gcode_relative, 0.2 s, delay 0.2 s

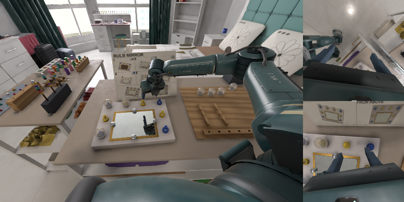R 553 -246 921, 37 -1 -93, -7 -100 -1, 67. L 311 322 1086, 1 0 -100, 100 7 1, 110. Base. Head -26 42. Camera 104 -37 1325, 67 -33 -67, -44 -90 0

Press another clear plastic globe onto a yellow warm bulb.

T1 G91 G1 X-21.7 Y-43.5 Z0.2 A-0.2 B-0.5 C-4.3 S67.0
